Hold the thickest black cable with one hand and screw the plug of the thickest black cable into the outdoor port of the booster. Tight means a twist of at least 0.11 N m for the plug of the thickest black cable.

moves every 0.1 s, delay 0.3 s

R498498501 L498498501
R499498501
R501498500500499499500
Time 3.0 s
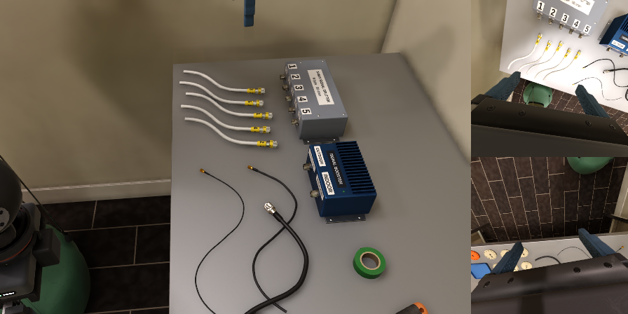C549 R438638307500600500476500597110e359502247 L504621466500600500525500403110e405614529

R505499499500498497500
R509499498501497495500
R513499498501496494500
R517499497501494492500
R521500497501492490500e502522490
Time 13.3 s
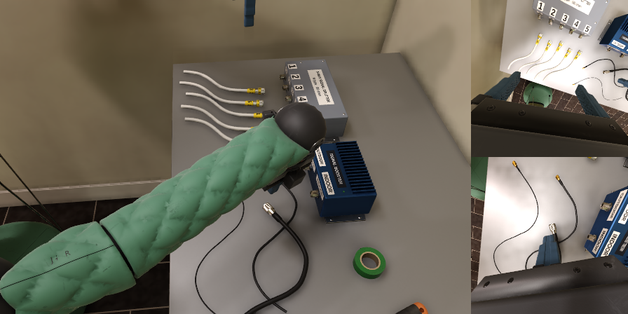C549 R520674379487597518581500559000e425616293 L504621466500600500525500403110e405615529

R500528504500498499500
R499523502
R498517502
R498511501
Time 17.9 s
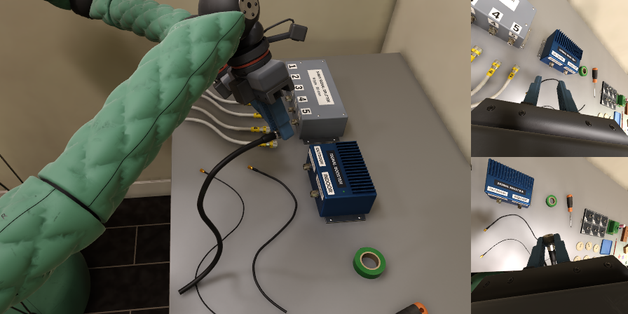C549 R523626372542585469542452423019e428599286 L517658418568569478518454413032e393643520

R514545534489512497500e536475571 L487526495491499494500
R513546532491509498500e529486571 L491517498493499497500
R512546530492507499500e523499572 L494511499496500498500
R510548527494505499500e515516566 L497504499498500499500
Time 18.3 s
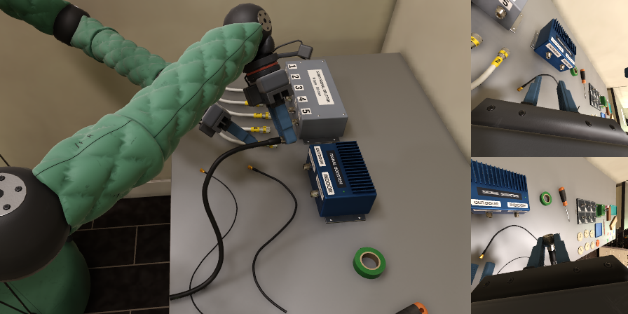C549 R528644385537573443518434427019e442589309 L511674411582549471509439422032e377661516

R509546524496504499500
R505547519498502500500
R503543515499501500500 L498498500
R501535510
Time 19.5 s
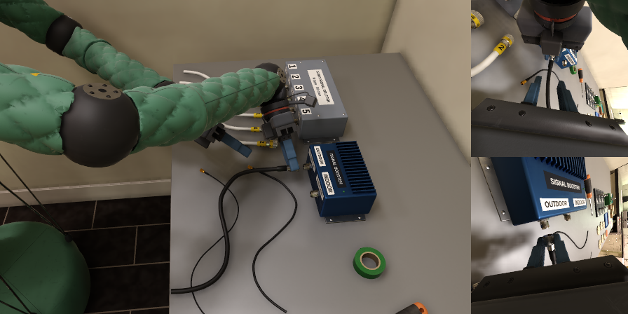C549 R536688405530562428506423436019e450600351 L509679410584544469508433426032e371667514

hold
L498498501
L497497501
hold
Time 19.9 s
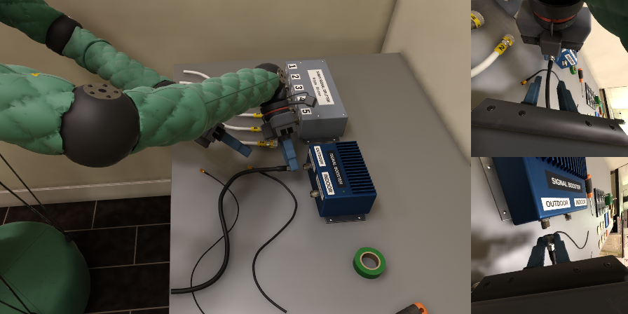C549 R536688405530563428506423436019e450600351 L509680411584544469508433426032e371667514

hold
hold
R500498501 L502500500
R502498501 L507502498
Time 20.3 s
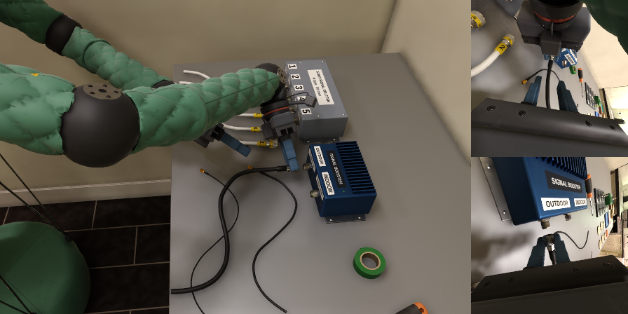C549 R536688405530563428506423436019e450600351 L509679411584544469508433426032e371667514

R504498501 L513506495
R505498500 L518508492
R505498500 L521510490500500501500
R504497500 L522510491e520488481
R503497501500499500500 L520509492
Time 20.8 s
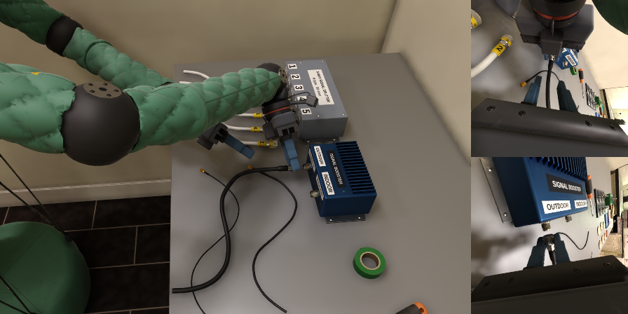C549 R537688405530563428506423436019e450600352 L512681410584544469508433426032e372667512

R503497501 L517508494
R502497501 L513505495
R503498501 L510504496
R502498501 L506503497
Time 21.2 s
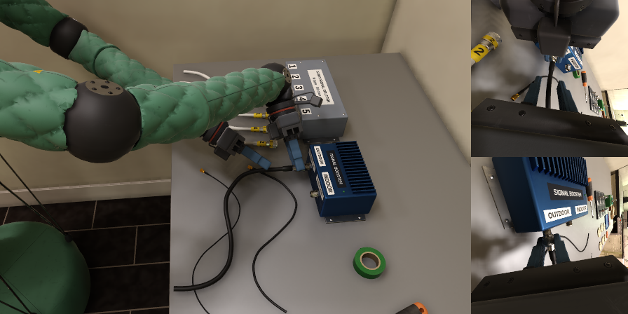C549 R540688405530563428507424436019e450600354 L521686406583545469508433426032e378664505

R501498500500500500500 L503501498
hold
hold
hold
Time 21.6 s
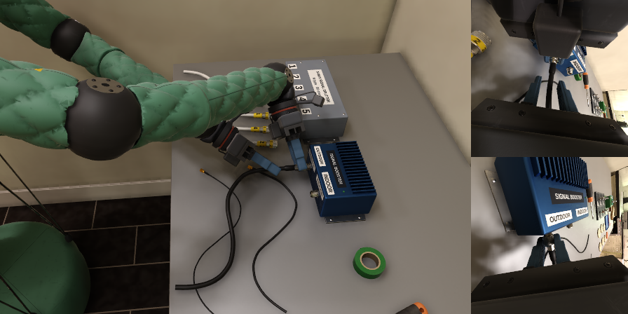C549 R541688405530563428507423436019e450600355 L526689404583545469508433426032e381662501

L499499500
L499499500
L500499500
hold
L499498500
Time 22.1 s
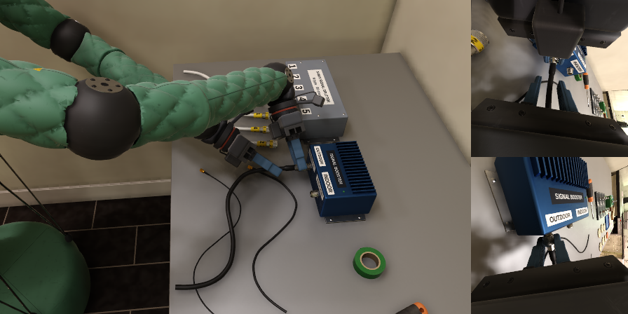C549 R541688405530563428507424436019e450600355 L527689404583545469508433426032e381662500

hold
hold
L499498500499500500475
hold
hold
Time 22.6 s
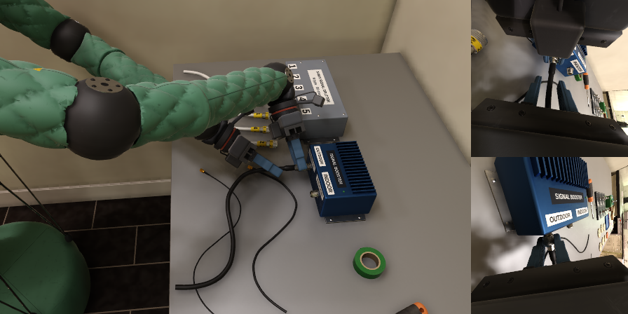C549 R541688405530563428507424436019e450600355 L527689404583545469508433426032e382662500

hold
R501498500501500500500
R501498500508500500500 L499498501500501500497
R501499501517500501500
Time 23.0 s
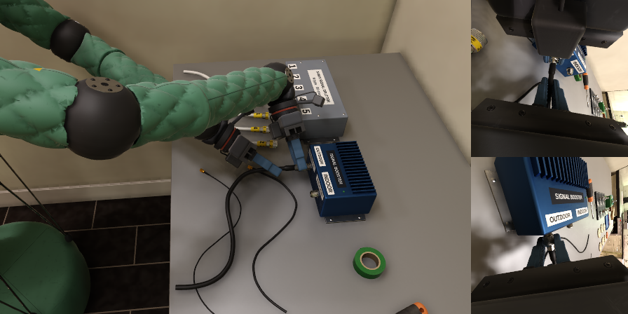C549 R541688405530563428507424436019e450600355 L527689404583545468508433426009e381662499

R501500500527500502500
R501500501534499502500 L499498500
R500500501537500502500
R500500501537500502500 L499498500
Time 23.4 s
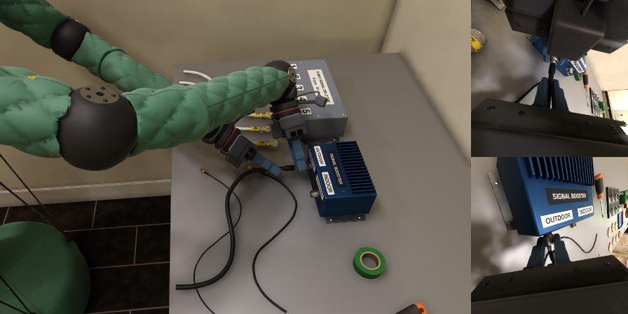C549 R541688406528574439508435425019e450600350 L527689404583545468508433426009e382662500

R500500502537501502500
R500499503538501502500 L499498501
R500499503537501502500
R500499503537501502500
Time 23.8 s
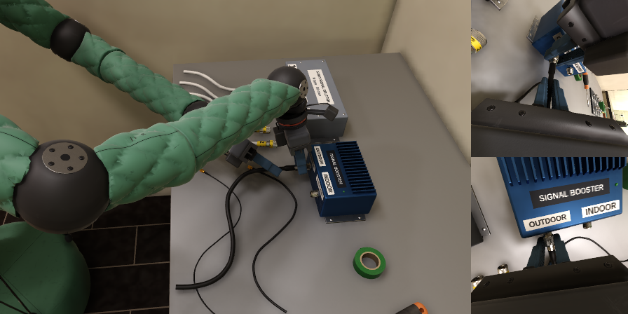C549 R541689406523596486512483402019e445602327 L527689404583545468508433426009e382662500

R500498503537501502500
R500498503537501502500
R500498503533502502500
R500497502528502502500
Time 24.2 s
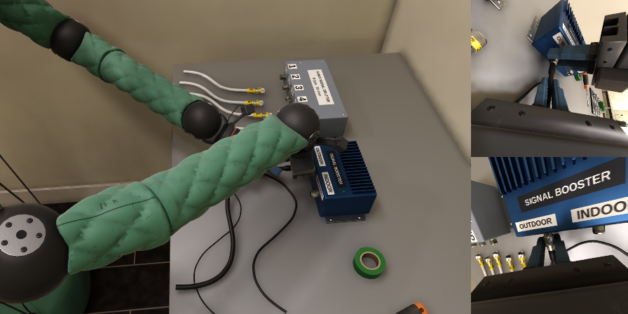C549 R540689407517591538511537408019e435612309 L527689404583545468508433426009e382662500

R500498502520502501500
R500498501513502500512 L498498501
R500498501506501500500
R500498501502501500500
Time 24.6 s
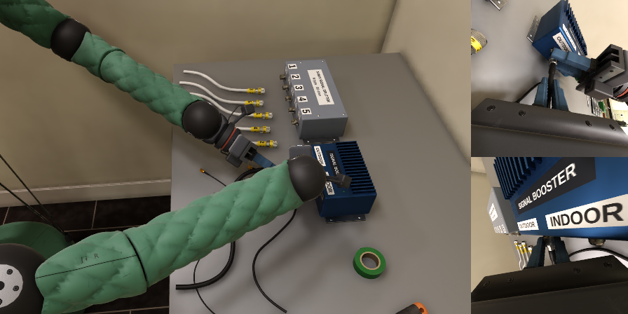C549 R540688408514566574508573433019e426626303 L527689404583545468508433426009e382662501

hold
R498499501498500500500
R498499501487500499500
R498499501474500499500 L499498500
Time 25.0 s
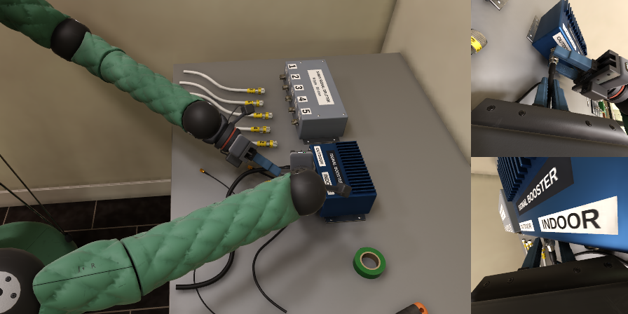C549 R541688408514559579507579439031e423631304 L527689404583545468508433426009e382662500

R498498500461499498500
R498499498454499498500 L498498501
R499499498448499497500
R499499497443500497500
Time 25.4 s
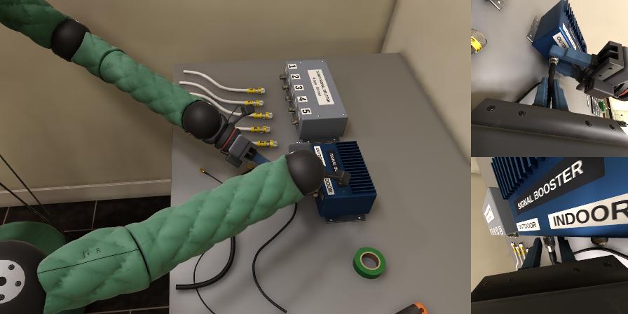C549 R540689408515577563508562422031e427624303 L527689404583545468508433426009e381662500

R499498496440500497500
R499496496440501498500
R498495497444501498500
R497494498451501498500
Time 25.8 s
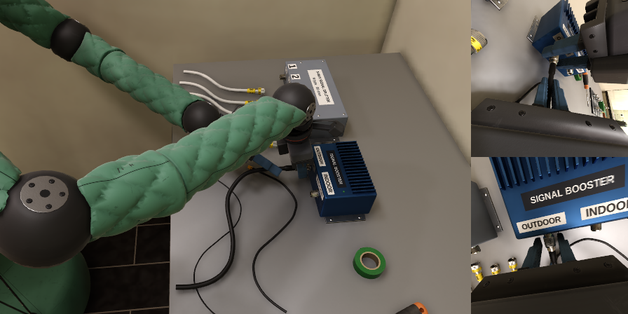C549 R541690406521598496511494401031e441605317 L527689404583545468508433426009e381662500

R496495499462501498500 L498498499
R497495500474501499478
R497497499486500500500
R497499502494500500500 L499498501
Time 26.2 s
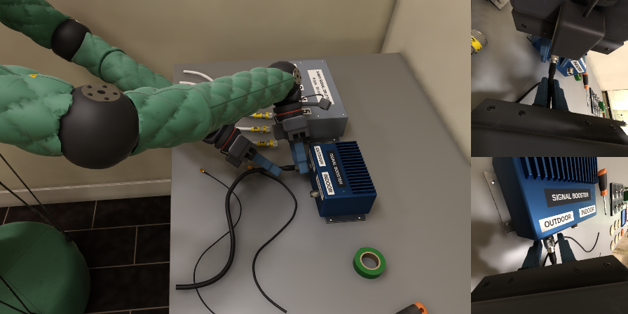C549 R541689405525569432507428431031e450599350 L527689404583545468508433426009e382662500

R498499500 L498498500
hold
R498498501
R498498501501500500500 L499498501
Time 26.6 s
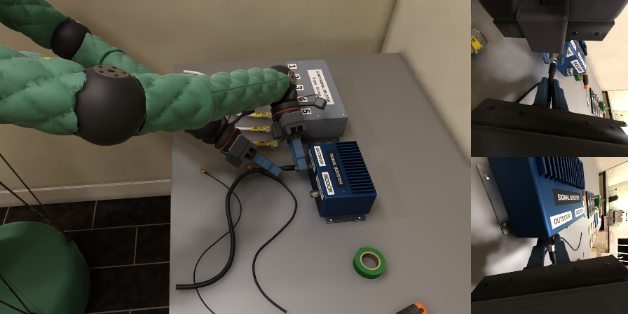C549 R541688405526555420506417445019e450601363 L527689404583545468508433426009e381662500

R498499501510500501500
R498500502522500502500
R497501501537500503500e498496451
R497502502547500504500 L498498499
R497502503554501504500
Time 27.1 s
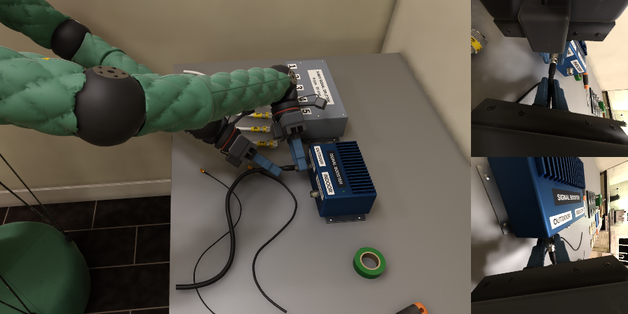C549 R541688405526559423506420441019e450600360 L527689404583545468508433426009e381662500

R497501504557501505500 L499498500
R497500506558501505500
R497499507557501505500 L499498501
R497497506553501504500
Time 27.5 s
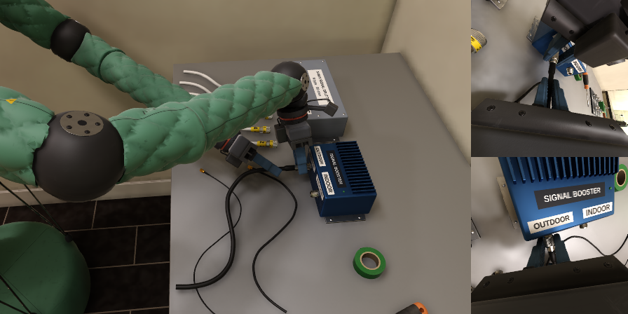C549 R541689406520594473511470405019e447599331 L527689404583545468508433426009e381662500

R498497506549501503500
R498496505540502503500
R498497504528502502500
R498497503517501501512 L499498502
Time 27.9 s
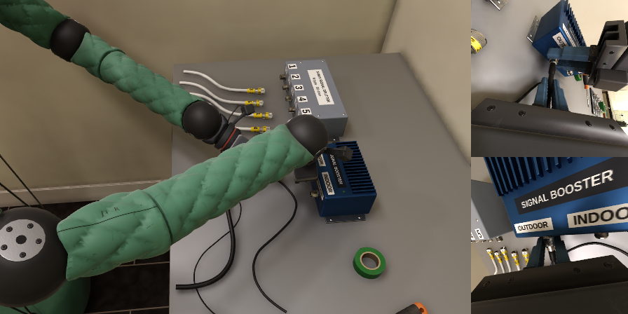C549 R540689408511586550510549414019e433615307 L527689404583545468508433426009e381662500

R498498502508500501500
L499498501
hold
R499499500 L499498500
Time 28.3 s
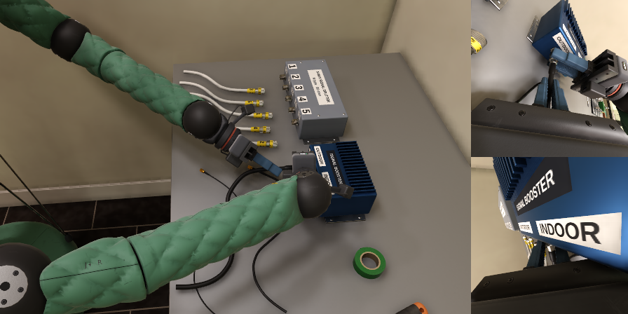C549 R540688408509556582507582443019e424631306 L527689404583545468508433426009e381662500

hold
R499499500494501499500
R499499500482500498500
R499498500468500497500
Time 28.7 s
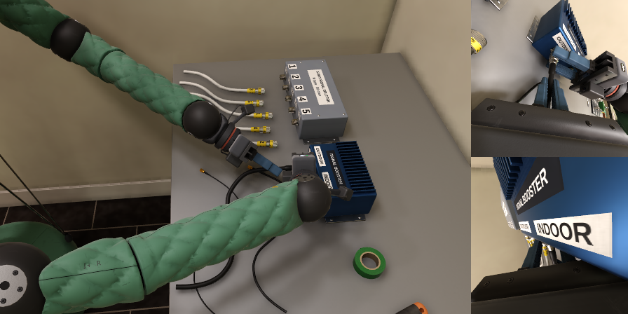C549 R540688408508555583506583445031e424631307 L527689404583545468508433426009e381662500

R499499500457500497500
R498500498451500497500
R499499496446500496500 L499498501e507495496
R499498496441499496500 Le506495496
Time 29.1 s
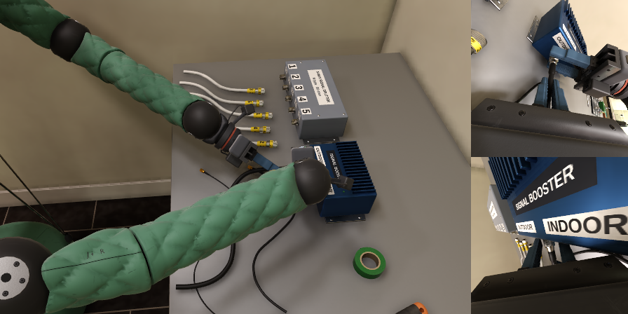C549 R540689409510572568508568427031e428622305 L527689404583545468508433426009e381662500

R499497495440500496500
R499495496441500495500
R499495497445500496500
R498494498452500497500 L498498500
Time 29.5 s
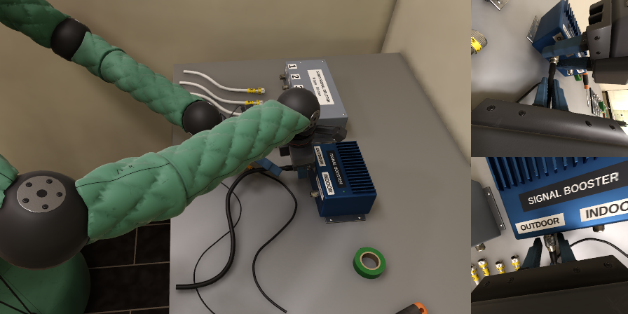C549 R540690407517599503511501401031e443602319 L527689404583545468508433426009e382662501

R497495500464500498500
R497495500475500498478
R497497501487500499500
hold
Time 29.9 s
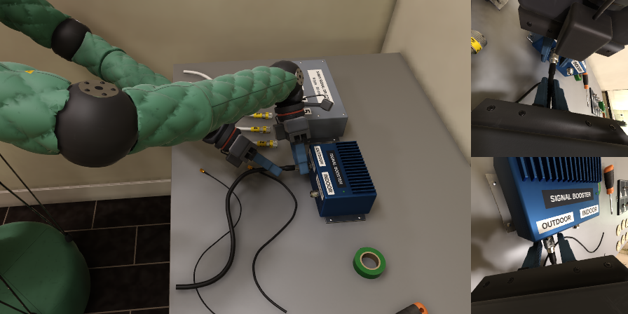C549 R541689405524573436508432427031e451596352 L527689404583545468508433426009e382662500

R497498500 L498498500
R497498500501501501500
R497499501512501501500
R497500502525500502500 L499498501
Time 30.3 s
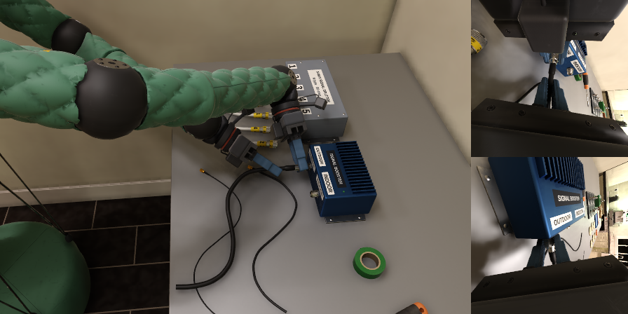C549 R541688405526555421506417444019e451598363 L527689404583545468508433426009e382662500

R496501502540500504500e498494446
R496502503548501504500 L499498500
R496502504554501505500
R496501505557501505500
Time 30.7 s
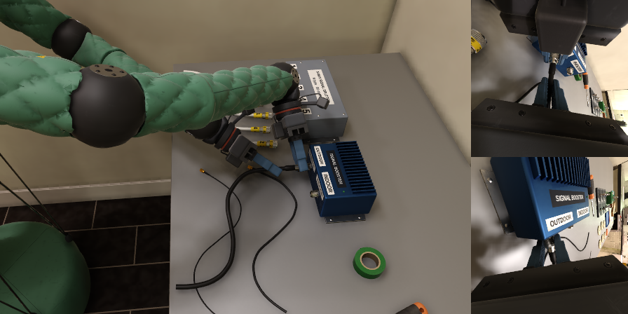C549 R541689405525568431508428431019e451596355 L527689404583545468508433426009e382662500

R496500506557501505500
R496498506555501505500
R496497506551501504500 L499498502
R497496506547501504500
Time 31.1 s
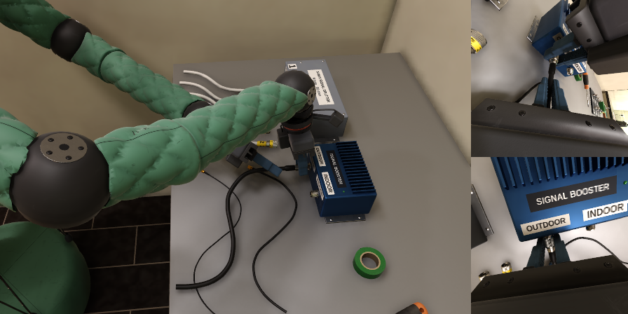C549 R541689407517598498512496401019e444599321 L527689404583545468508433426009e382662500

R497496504538501503500
R497496504528501502500
R497497502515501501512
hold
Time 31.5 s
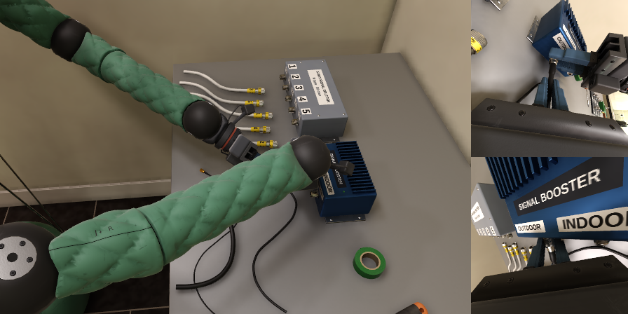C549 R541689408509576565509564424019e431618305 L527689404583545468508433426009e381662501

R498498501
L499498500
hold
R499499500
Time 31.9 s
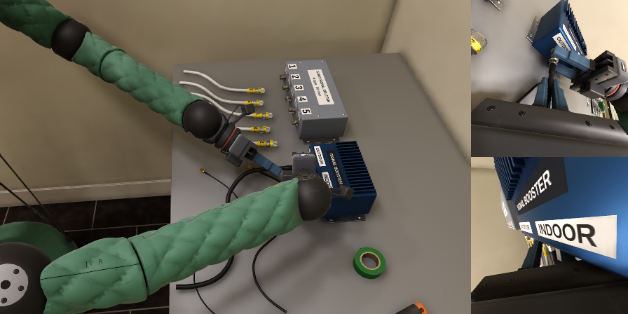C549 R540688409508555583506583444031e425629305 L527689404583545467508433426009e381662501

hold
hold
R499498501501500500500
R499498501
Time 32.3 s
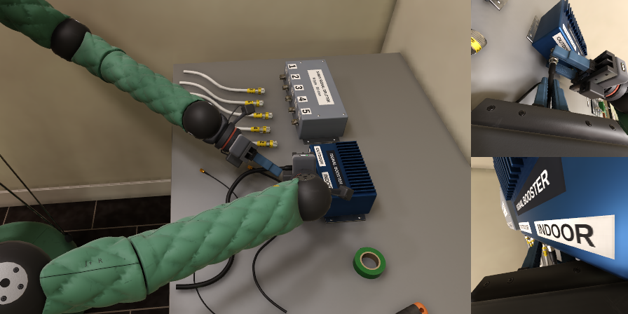C549 R540688408508555583506583444031e425629306 L527689404583545468508433426009e382662500

hold
L498497501
hold
hold
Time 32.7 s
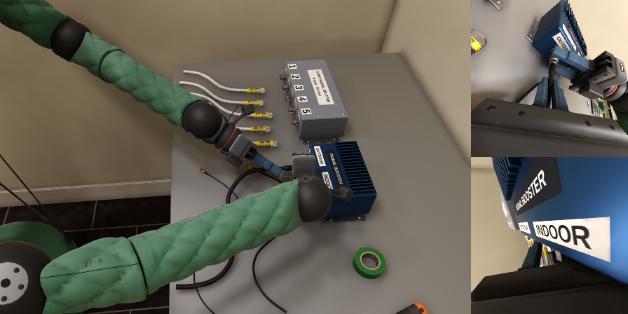C549 R540688409508555583506583445031e425629306 L527689404583545468508433426009e382662500

R498498500486500499500
R498499500472500498500
R500497500461500496500
R498501498456500497500
R499499497449500496500 L499498502
R499499496443500496500 L499498502
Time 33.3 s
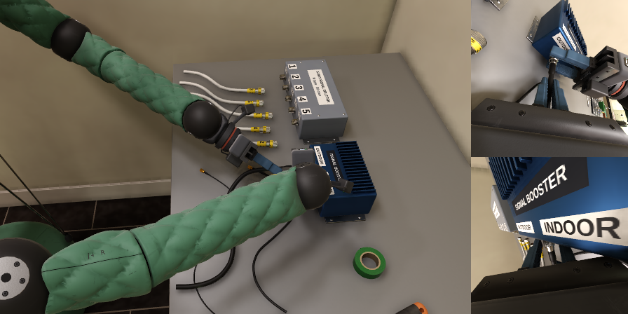C549 R540689409509569572508572431031e429622304 L527689404583545468508433426009e382662501

R499497496439500495500
R500495496439500496500
R499495496443500496500
R498494498448500496500 L498497500
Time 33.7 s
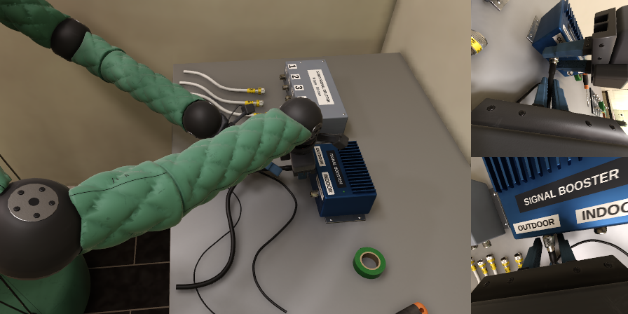C549 R540690407516598514511512401031e442601316 L527689404583545468508433426009e382662501

R498494499458500497500 L498497500
R497494500470500498500
R497496500482501499478
R497498502491500500500
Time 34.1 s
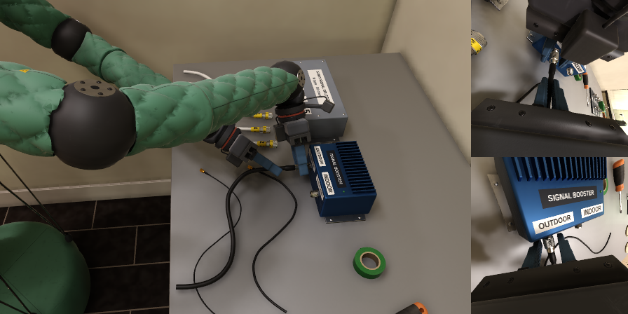C549 R541689405524577441508438422031e451593349 L527689404583545467508433426009e382662500

R497498502497500500500 L499498501
R497499500 L499498500
hold
L498497501
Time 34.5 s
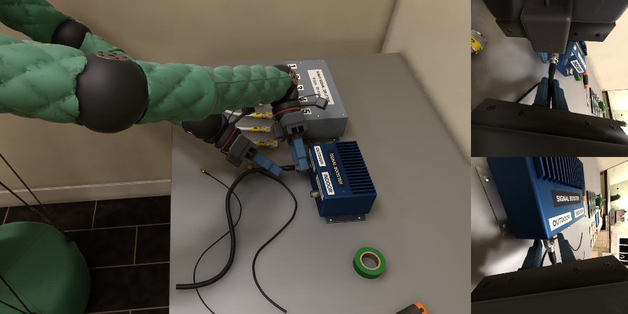C549 R541688405526556421506417444030e451596365 L527689404583545468508433426009e382662500

R497499500506500501500
R497500501518500502500 L499498501
R497502501532500503500e498495456
R497503501544501504500
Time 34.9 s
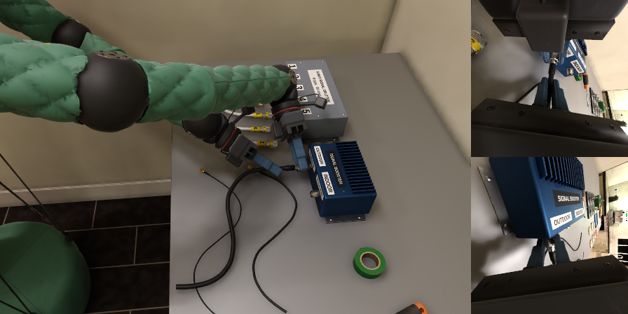C549 R541688405526555421506417444019e451596365 L527689404583545468508433426009e382662500

R496503502552501505500 L499498500e506495497
R496503504556501505500 Le506495497
R496501505557501505500
R496500506554501505500
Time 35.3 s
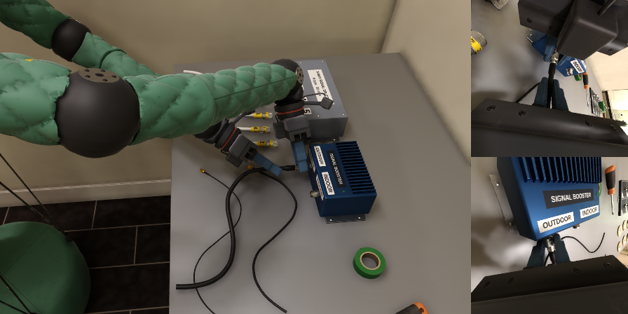C549 R541689406523584450510447416019e451592344 L527689404583545468508433426009e382662500

R496499506553501505500 L499497502
R496498506548501504500
R497497506544501503500
R497497504534501502500
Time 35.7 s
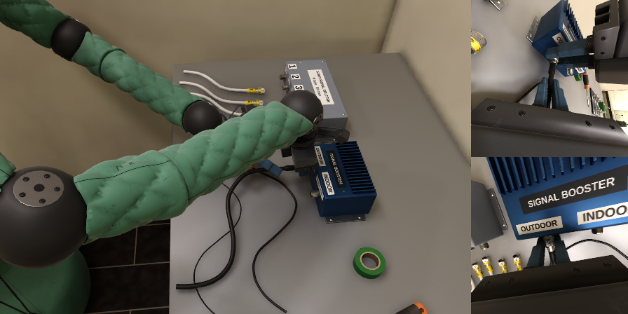C549 R541689407514595527511525404019e440603312 L528689404583545468508433426009e382661501

R497498504523501502512
R498498503511501501500
R498498503504500501500
R499498500
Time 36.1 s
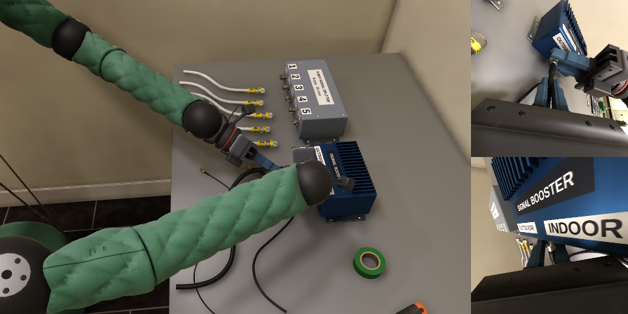C549 R541688408509563577508577436019e428623304 L528689404583545468508433426009e382661501

R499500500498500500500
R499500500488500499500
R499499500475500498500
R499498499464500497500 L499498501
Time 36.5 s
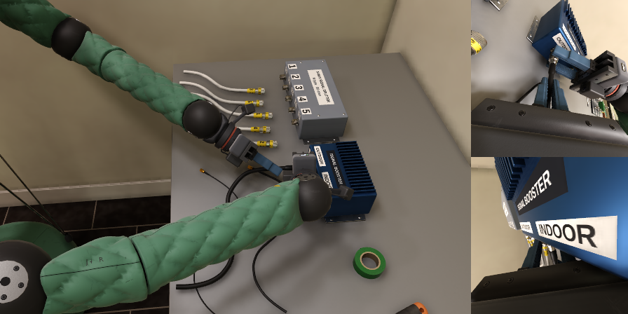C549 R540688409508555583506583445031e426628305 L527689404583545467508433426009e382661501

R499499498457500496500
R499499498452500496500
R499499497446500496500
R500498496441500496500
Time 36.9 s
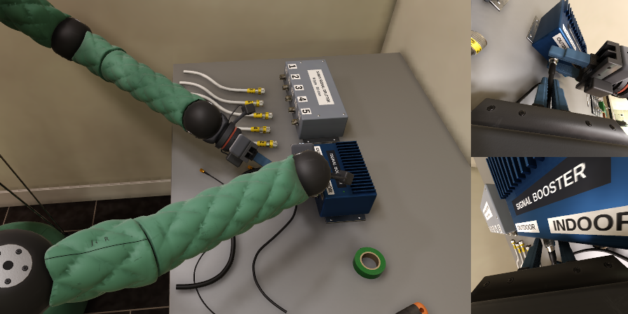C549 R540689408510577563509563423031e432615304 L528689404583545468508433426009e382661501

R500496496440500496500 L499498502
R499494496443500496500
R498494497448500496500
R497494498454500496500 L498497500
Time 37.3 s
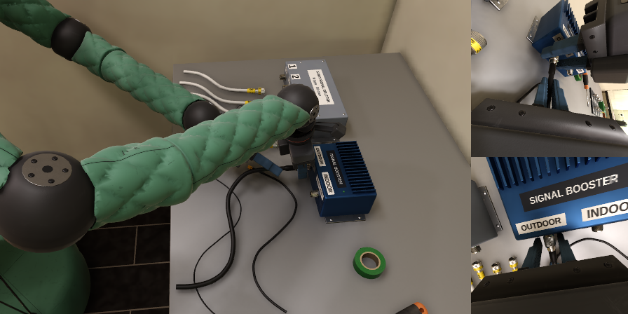C549 R541690407517598498511496401031e446596322 L528689404583545468508433426009e382661501

R497495499466501497500
R497496500478501499478
R497497502489500500500 L499498501
hold
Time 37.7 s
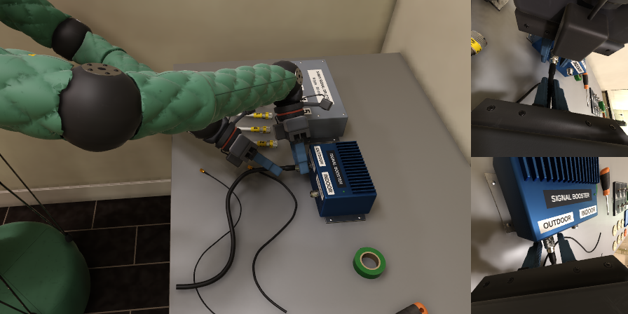C549 R541689405525570434508430429031e452592355 L528689404583545467508433426009e382661500

R497499500 L499497500
hold
hold
R497499501503500500500 L499498501
